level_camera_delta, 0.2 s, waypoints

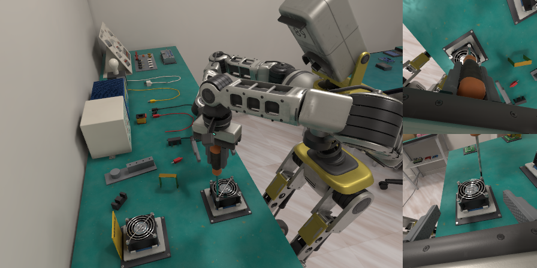R 30 569 654, 23 38 -90, -97 0 -25, 110. L 26 469 514, 0 100 -1, -87 0 49, 29. Base. Camera 694, -2 59 81, 100 3 0

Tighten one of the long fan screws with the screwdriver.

R500500500 L499499499500445500471 B500500500
